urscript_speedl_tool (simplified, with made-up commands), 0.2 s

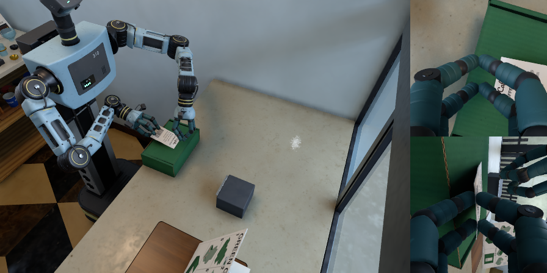R -214 915 884, 86 34 -39, 30 -94 -14, 0, tips 19 -10 129, 19 4 128, -19 5 128, -19 -9 129. L -89 894 831, -9 88 -46, -98 0 18, 0, tips 19 6 130, 19 -7 130, -19 -7 129, -19 7 129. Base. Camera 1024, 0 73 68, 100 0 0

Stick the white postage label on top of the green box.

right: speedl(in_tool([0.003, 0.069, 0.009, -0.25, -0.05, 0.03]), a=5)
right: rq_move(255)
right: set_thumb([0.001, 0.007, 0.001])
right: set_index([0.000, -0.014, -0.003])
right: set_middle([0.000, -0.013, -0.004])
right: set_ring([0.000, 0.015, -0.002])
left: speedl(in_tool([-0.015, -0.001, -0.029, -0.01, -0.02, 0.01]), a=5)
left: rq_move(255)
left: set_thumb([0.000, -0.001, 0.005])
left: set_index([0.000, -0.011, 0.013])
left: set_middle([0.000, -0.029, 0.012])
left: set_ring([0.000, 0.033, 0.013])
set_base([0.000, 0.000, 0.00])
